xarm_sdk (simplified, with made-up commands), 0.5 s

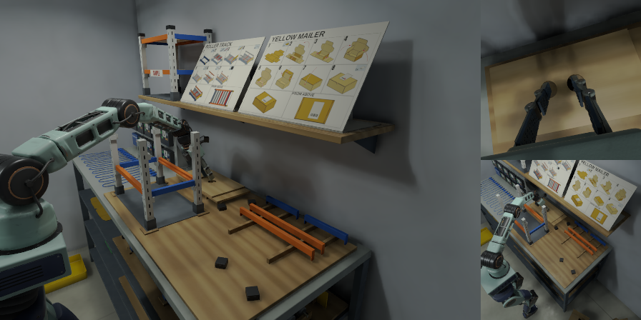R 748 347 76, 47 0 -88, 0 -100 0, 48. Base. Camera 70 -777 568, 59 75 -30, 79 -62 1
arm.set_servo_cartesian([748.1, 347.0, 75.6, 179.8, -28.3, -0.1])
arm.set_gripper_position(294)
base.move(0.0, 0.0, 0.0)

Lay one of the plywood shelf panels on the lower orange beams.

arm.set_servo_cartesian([749.1, 346.5, 61.9, 179.8, -26.3, -0.1])
